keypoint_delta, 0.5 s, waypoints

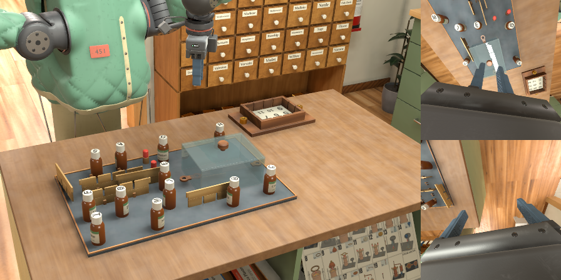R -576 579 1053, 0 100 0, -83 0 -56, 110. L -13 552 1280, 0 100 1, 12 -1 99, 26. Base. Camera 861, 2 50 87, 100 -4 0

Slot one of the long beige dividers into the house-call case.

R499500499498500500498499500 L363535414480500498518500501
